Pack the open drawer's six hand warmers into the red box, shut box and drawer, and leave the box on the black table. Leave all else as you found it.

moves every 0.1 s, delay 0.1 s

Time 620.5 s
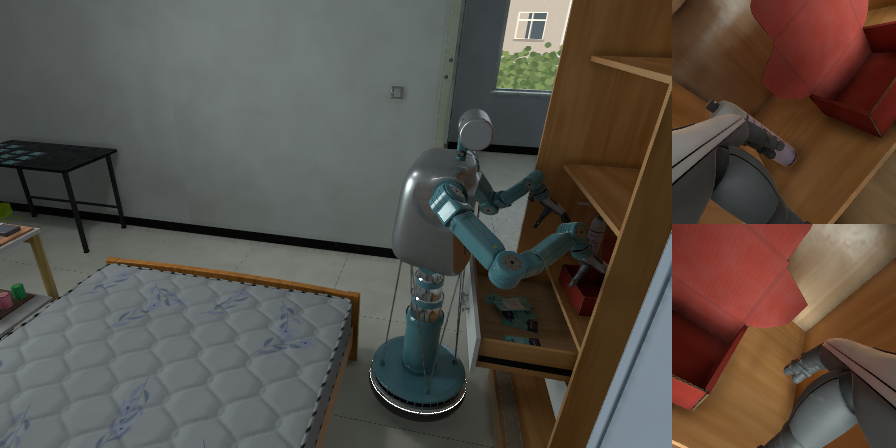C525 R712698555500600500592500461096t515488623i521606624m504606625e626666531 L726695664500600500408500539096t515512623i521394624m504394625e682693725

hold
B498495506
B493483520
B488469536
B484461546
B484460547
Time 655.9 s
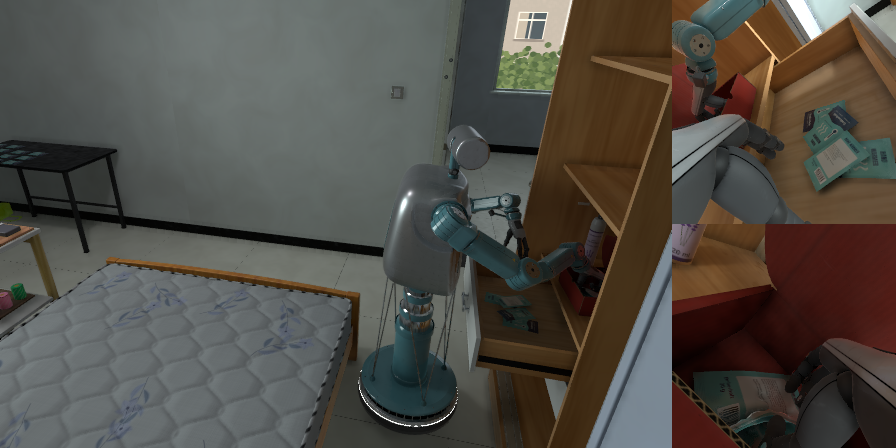C525 R742731597507600499599493492019t517524606i517571608m506543574e653687558 L693724666499600500475500597096t515512623i521394624m504394625e643702737

R498471500500495500500t499492501i499508500
R497462500500491501500t498488509i498512509
R494458500499487501500t498486515i498516517
R489460501499483501500t499487516i499512516
R482468501499481501500t502492510
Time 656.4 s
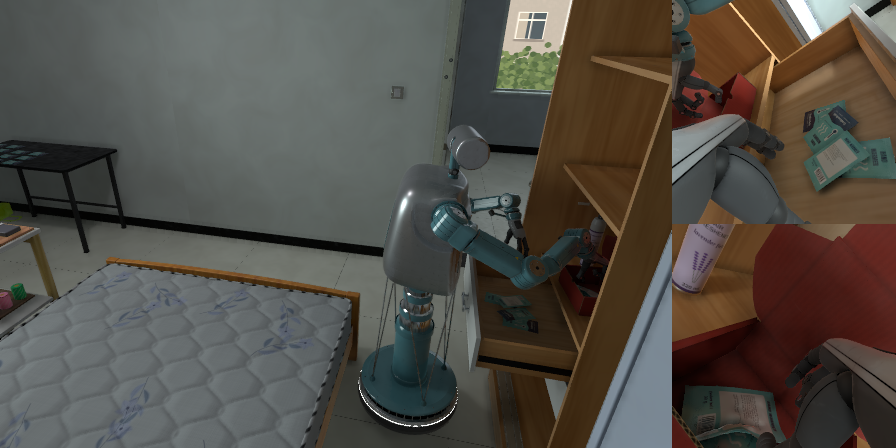C525 R739713597507600500599493511045t515507620i514590623m506543574e655681551 L693724666499600500475500597096t515512623i521394624m504394625e643702737

R474477501499480501500t502497504i501501502e493493475
R467484501499480501500t501499501
R462489501499480501500t499501499i500499499
R463496502499481502500t499505493i500493490
R466502504499481502500t500511484i501488482
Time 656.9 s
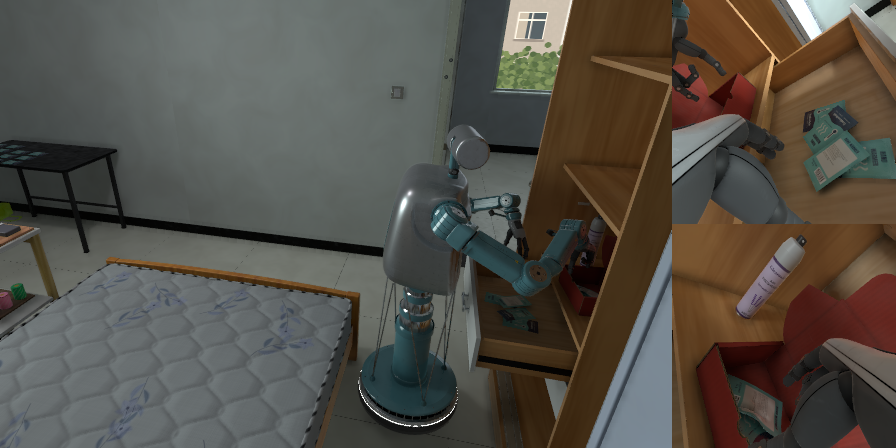C525 R722704598506600499589495546045t516506623i515587624m506543574e649680539 L693725666499600500475500597096t515512623i521394624m504394625e643702737

R469513507499480502500t500510484i501490484
R472523509499480502500t500507490i500498496
R475528510499480502500t499502498i500498500m500500499
R477530511500481501500t499500498i500499498m500501500
R477532511500481501500t500499500i500500499
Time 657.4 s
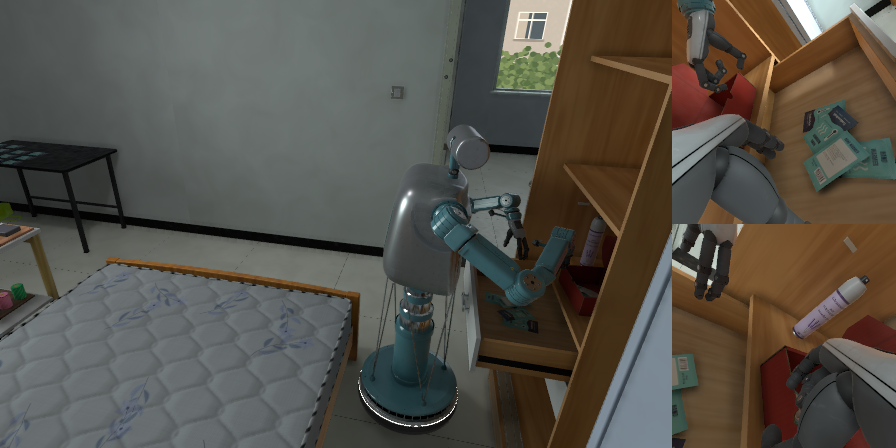C525 R707715603504600499566498575029t516516609i516577610m506543574e642686534 L693724666499600500475500597096t515512623i521394624m504394625e643702737

R476532511499481501500t500502499i500499500m500500499
R476531511499480501500t500501499i500500499m500499500
R477531511499480501500t500500499i500500499
R478532511499481501500t500502500i500498499m500500499
R481533510499481501500t500501499i500499499m500501500
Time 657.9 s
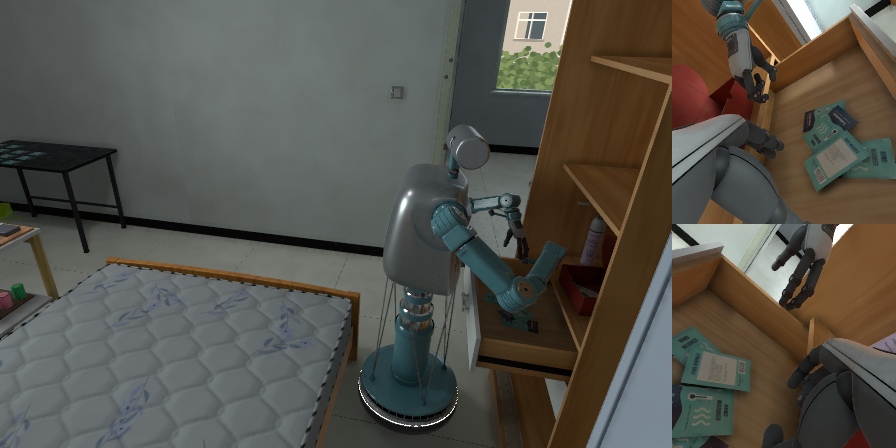C525 R695733609503600499535500594028t516517607i516577608m506543574e638692535 L693724666499600500475500597096t515512623i521394624m504394625e643701737

R486537507499480501500
R493540505499480501500m500500501
R497543503499481501500
R500545502499481501500
R501544502499481501500
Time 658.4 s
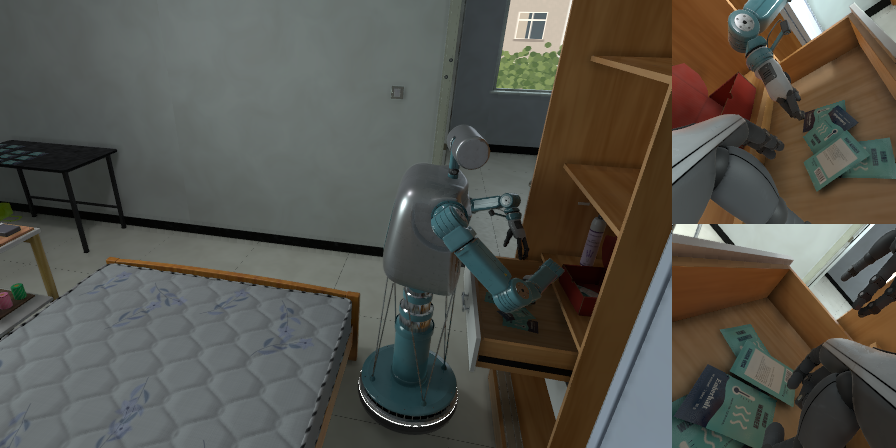C525 R691754611501600498500502600027t516518606i516576607m506544574e639697544 L693724666500600500475500597096t515512623i521394624m504394625e643702737

R501540502499483500500
R500529501499487500500
R500518500499492500500
R501509500499496499500
R500503500
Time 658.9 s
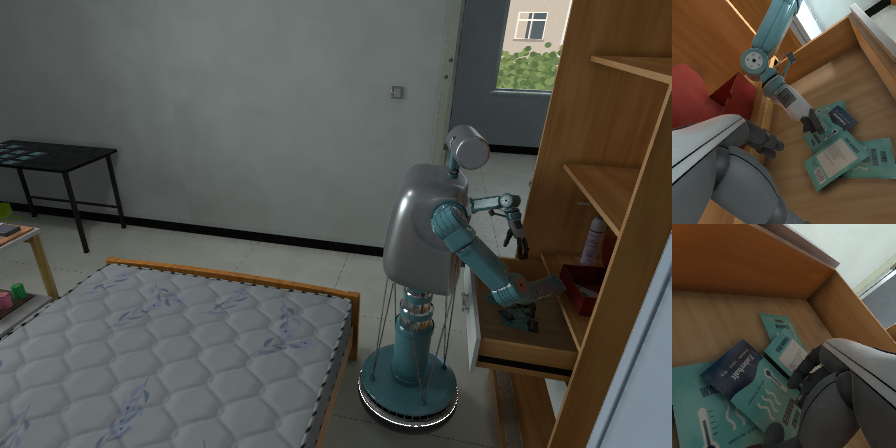C525 R691768612501600497479503598027t516518606i516576607m506544574e642699554 L693724666500600500475500597096t515512623i521394624m504394625e643701737

R500500500500500500500
hold
hold
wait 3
R500502499
R500504499
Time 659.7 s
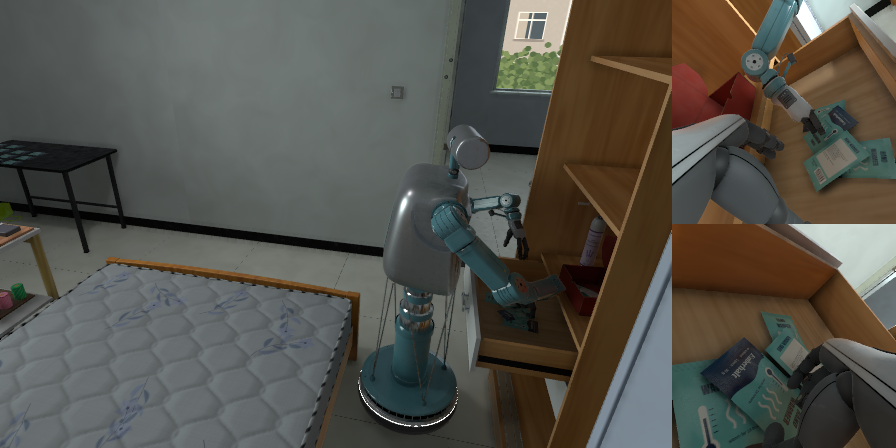C525 R691768612501600497479503598027t516518606i516576607m506544574e642699554 L693724666499600500475500597096t515512623i521394624m504394625e643702737

R500508500
R500510500
R500512500
R500511500
R500509500
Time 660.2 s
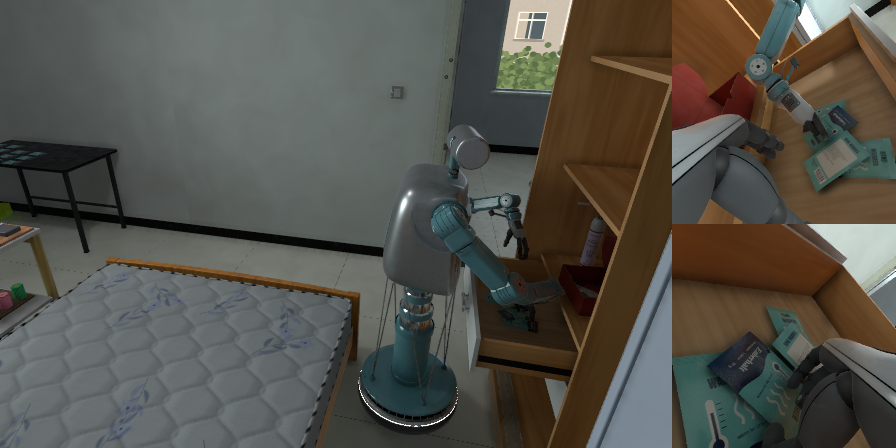C525 R691773612501600497479503598027t516518606i516576607m506544574e642700557 L693724666499600500475500597096t515512623i521394624m504394625e643702737

R501506500t501502500i500497500
R500503501t501504500i501495500
R500501502t501504500
R499500502i500495500
R499500503t500502500i500496500
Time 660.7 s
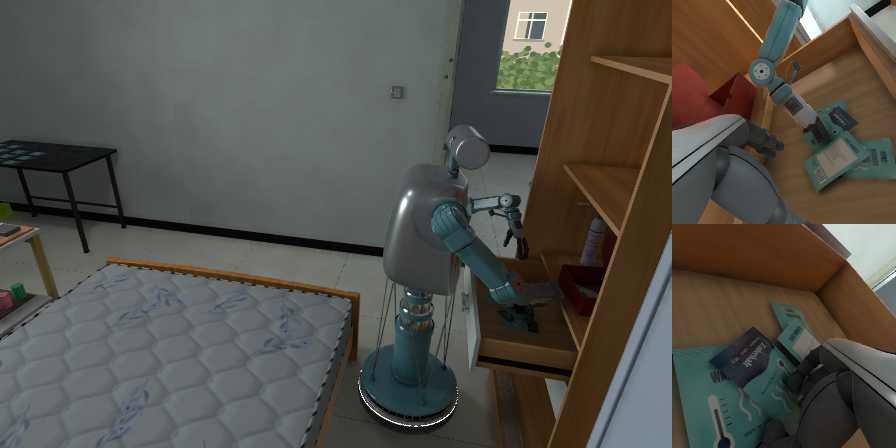C525 R691775612501600497479503598021t517521606i517571607m506544574e642701558 L693724666499600500475500597096t515512623i521394624m504394625e643702737

Rt500502500i500496501
R499500503t500497500i501496500
R499500503i501495500
R499501503i501495500
R500501502i500495500
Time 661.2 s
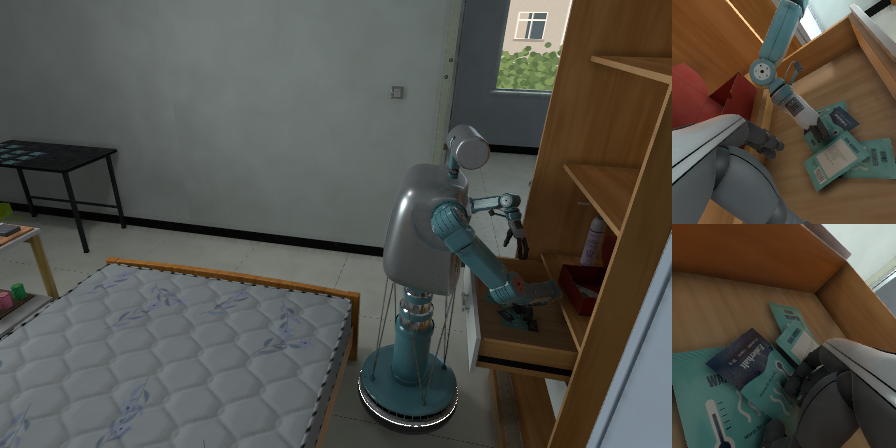C525 R691775614501600497479503598020t517519606i518565608m506544574e642701559 L693724666499600500475500597096t515512623i521394624m504394625e643702737

R500501502i500495500
R500500502i501495500
R499500502i501495500
R499500503i501495500
Ri500495500
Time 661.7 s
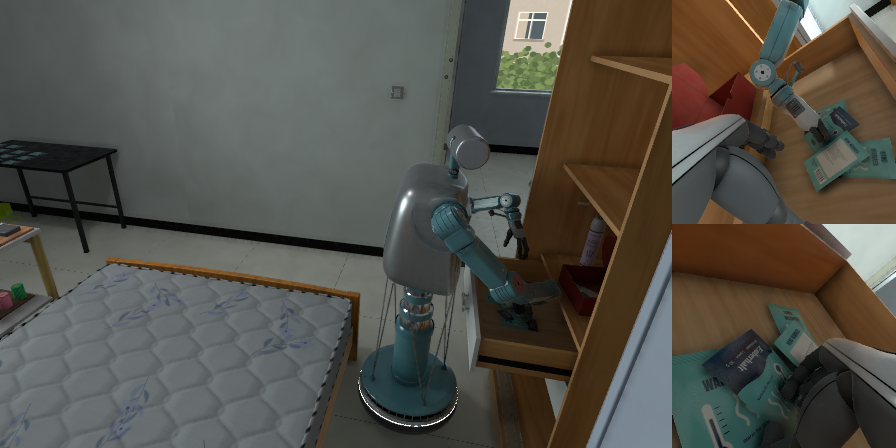C525 R690775615501600497479503598018t517519606i519559608m506543574e642701559 L693724666499600500475500597096t515512623i521394624m504394625e643702737

R500501503i500495500
R500501503i501494499
R499500503i501494499
R499500502i501495499
Ri501495499
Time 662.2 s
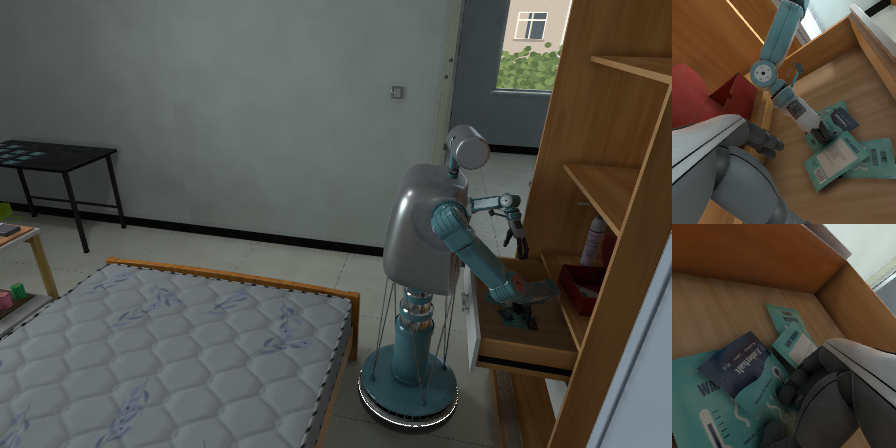C525 R690775616501600497479503598014t517519607i519552608m506543574e642701560 L693724666499600500475500597096t515512623i521394624m504394625e643702737

R500500501t500502500i500499499
Rt500505499i500497498m500500498
Rt500507499i500496497m500500497
R500499500m500500497
R500497500t500505499i501495497m500500497
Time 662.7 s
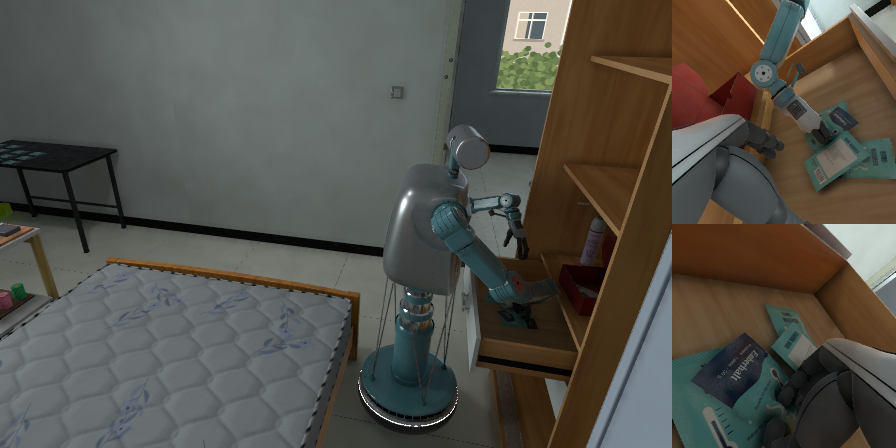C525 R690775617501600497479503598008t517524606i520549607m507544572e642701560 L693724666499600500475500597096t515512623i521394624m504394625e643702737

R501493500500501500500t500505499i501495498m500500497
R501490500500502500500i501495498m500500497e502496490
R500484500501504500500t501504499m500500497
R500479499501507500500t501504499m500500497
R501472498502511500500m500500497
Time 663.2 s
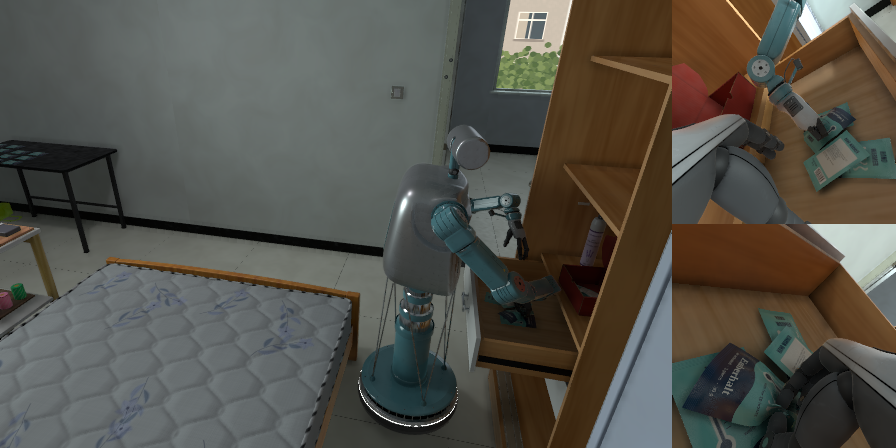C525 R690770617501600497484503599002t517528607i520546606m507544567e642700554 L693725666499600500475500597096t515512623i521394624m504394625e643702737

R501468496503515500500t500504498m500500497
R501466493503517500500m500500497
R501465491503517500500m500501498
R501464491503517499500
R502464490503518499500
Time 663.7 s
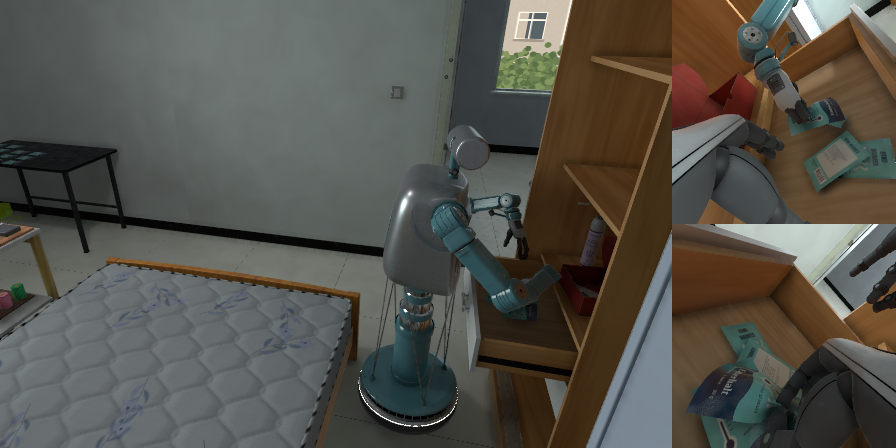C525 R691752614502600502512498599000t517530607i520547607m507544563e637697540 L693724666499600500475500597096t515512623i521394624m504394625e643702737

R502465489503518500500i501496497
R502465489504517500500
R501467491503516500500
R501471492502514500500
R501479494502511500500
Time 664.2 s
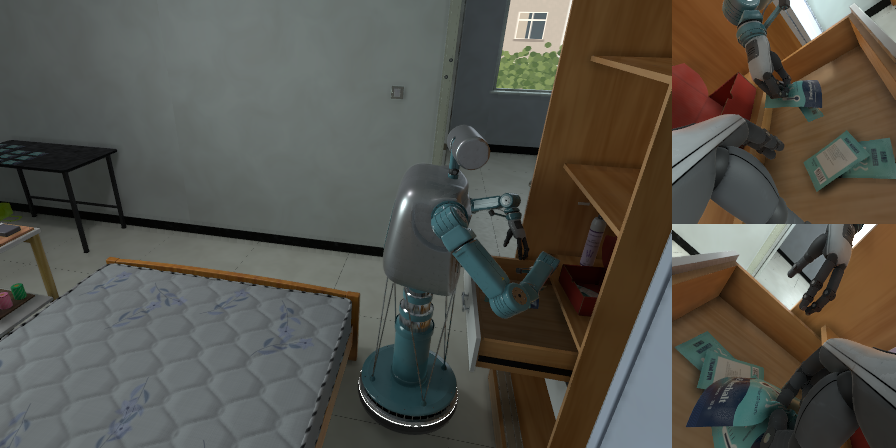C525 R692734608504600506542493590000t517530606i520547607m507545563e632694531 L693724666499600500475500597096t515512623i521394624m504394625e643702737

R501487496502507500500
R500494498
hold
R500500500
hold
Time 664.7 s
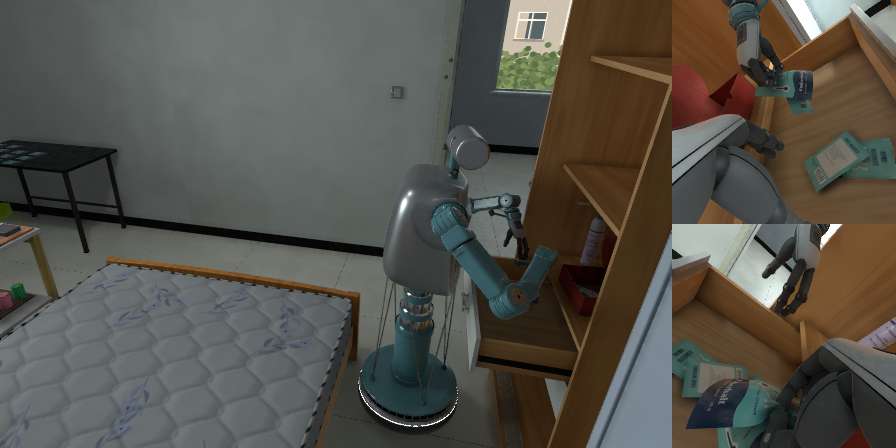C525 R692729607505600508550491586000t517530606i520547606m507545563e632694529 L693724666499600500475500597096t515512623i521394624m504394625e643702737

hold
hold
hold
hold
hold
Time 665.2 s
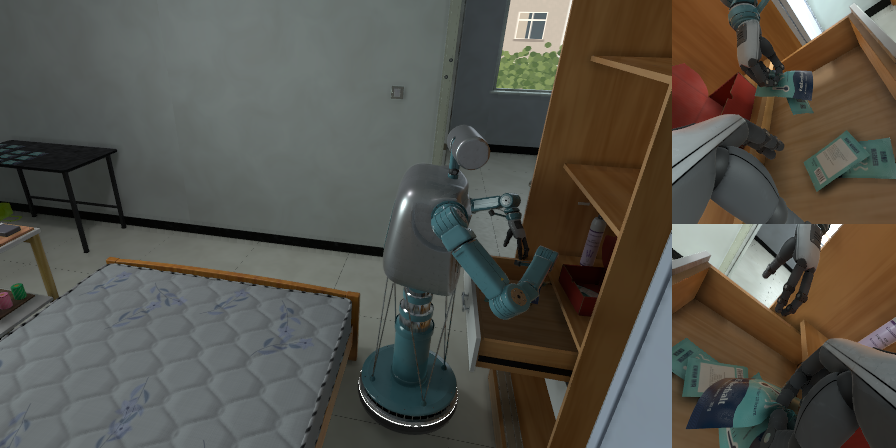C525 R692729607505600508550491586000t517530606i520547606m507545563e632694529 L693724666499600500475500597096t515512623i521394624m504394625e643702737

hold
hold
hold
hold
hold
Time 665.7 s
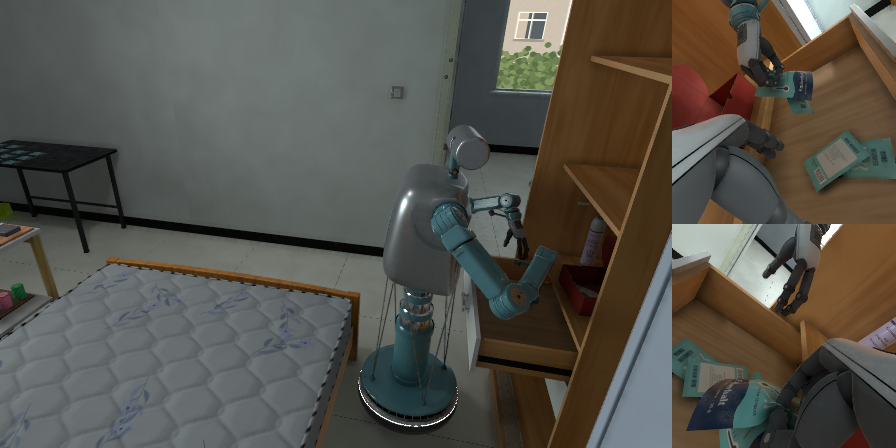C525 R692729607505600508550491586000t517530606i520547606m507545563e632694529 L693724666499600500475500597096t515512623i521394624m504394625e643702737

hold
hold
hold
hold
hold
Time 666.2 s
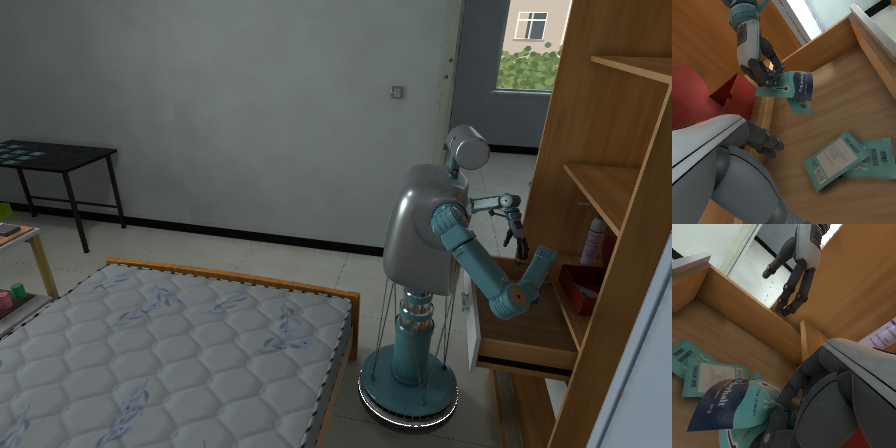C525 R692729607505600508550491586000t517530606i520546606m507545563e632694529 L693724666499600500475500597096t515512623i521394624m504394625e643702737

hold
hold
hold
hold
hold
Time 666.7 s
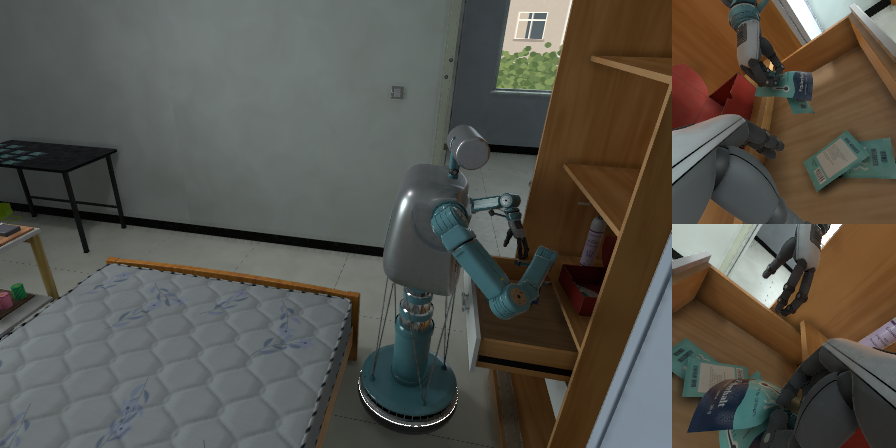C525 R692729607505600508550491586000t517530606i520546606m507545563e632694529 L693724666499600500475500597096t515512623i521394624m504394625e643702737

hold
hold
hold
hold
hold
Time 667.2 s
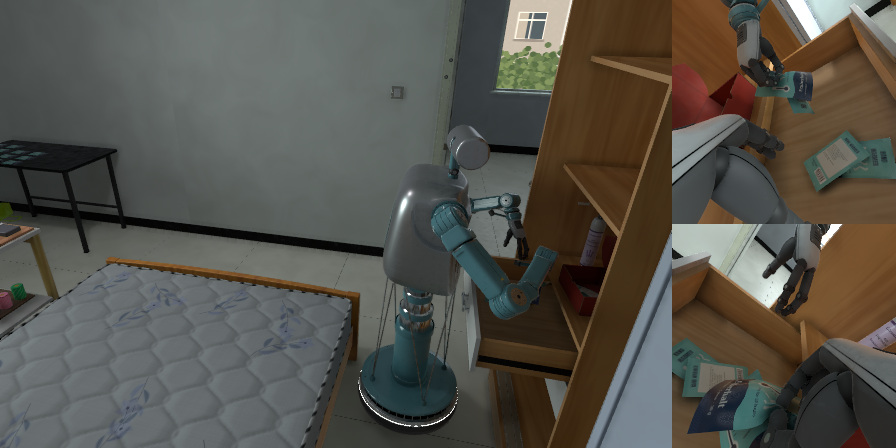C525 R692729607505600508550491586000t517530606i520546606m507545563e632694529 L693724666499600500475500597096t515512623i521394624m504394625e643702737

hold
hold
hold
hold
hold
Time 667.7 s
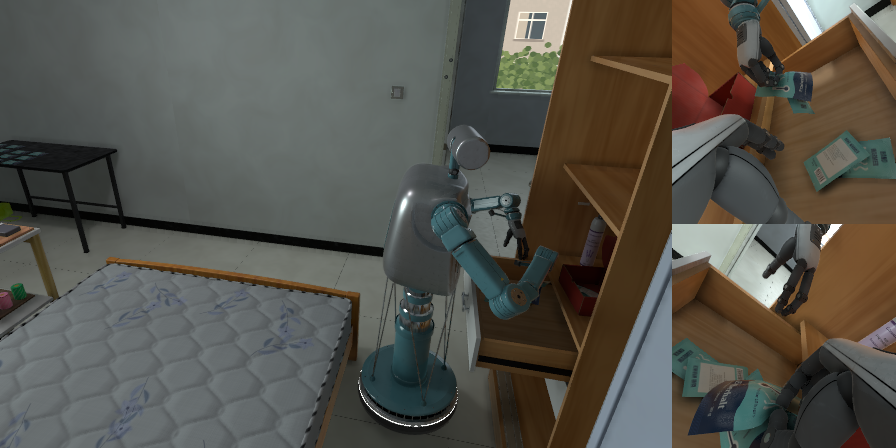C525 R692729607505600508550491586000t517530606i520546606m507545563e632694529 L693724666499600500475500597096t515512623i521394624m504394625e643702737

hold
hold
hold
hold
hold
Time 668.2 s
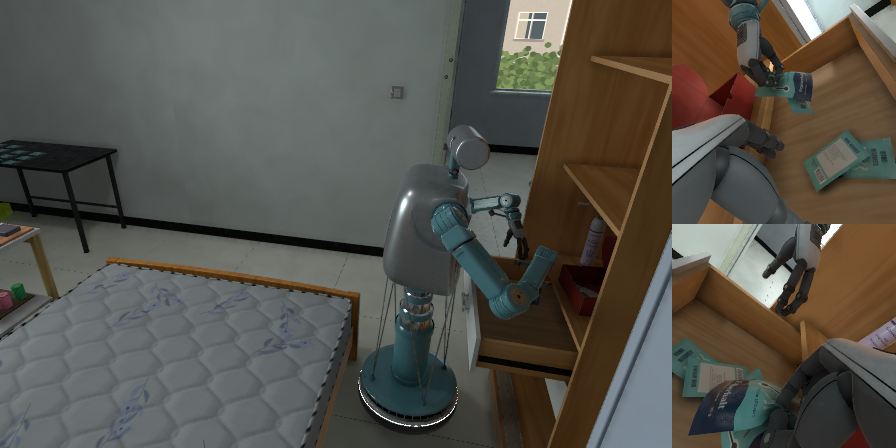C525 R692729607505600508550491586000t517530606i520546606m507545563e632694529 L693724666499600500475500597096t515512623i521394624m504394625e643702737

hold
hold
hold
hold
hold
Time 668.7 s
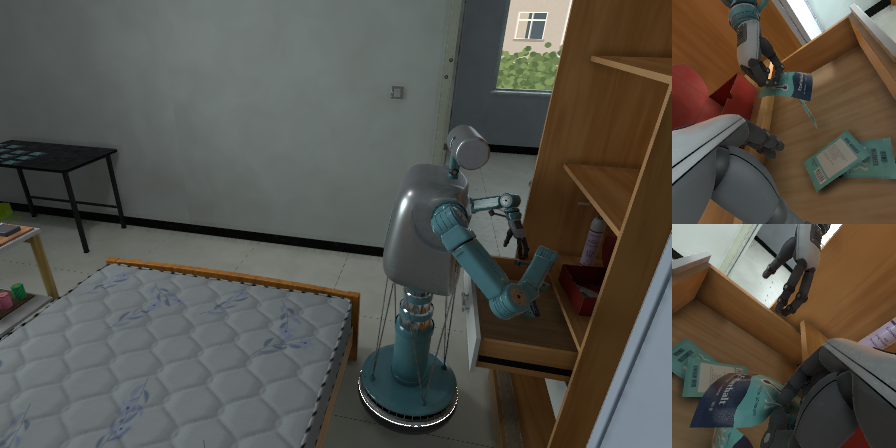C525 R692729607505600508550491586000t517530606i520546606m507545563e632694529 L693724666499600500475500597096t515512623i521394624m504394625e643702737

hold
hold
hold
hold
hold
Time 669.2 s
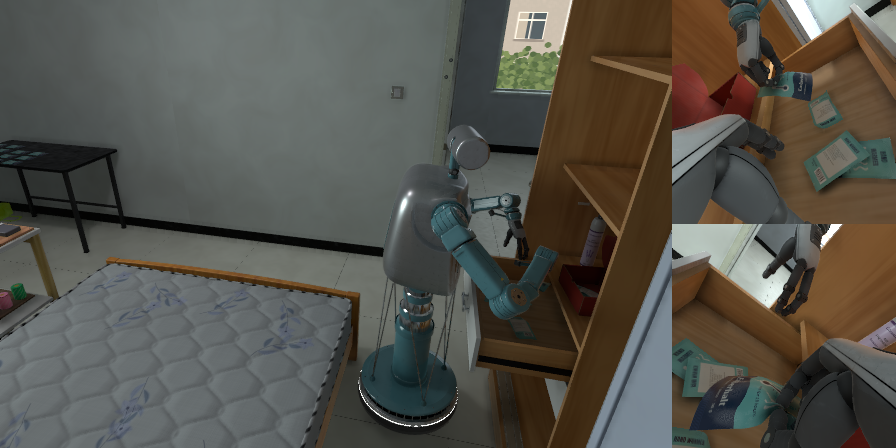C525 R692729607505600508550491586000t517530606i520546606m507545563e632694529 L693724666499600500475500597096t515512623i521394624m504394625e643702737

hold
hold
hold
hold
hold
